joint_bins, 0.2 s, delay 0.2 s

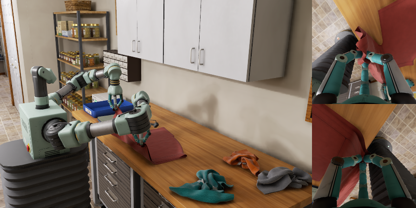R joints 110 45 -97 109 -111 111 27, 453 -217 135, 1 1 -100, -100 0 -1, 4, tips 0 -13 143, 7 3 143, -10 2 144. L joints 110 31 -83 92 -121 134 16, 482 148 229, 0 0 -100, 100 1 0, 6, tips 0 9 145, 8 -7 145, -13 -4 144. Torso joints 389. Base. Camera -269 -1470 765, 52 81 -28, 84 -54 1

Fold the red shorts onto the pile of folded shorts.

129 129 129 131 128 128 130 36 128 128 128 128 128 128 128 128 128 129 129 129 131 128 129 130 44 128 128 128 128 128 128 128 128 128 128 159 128 128
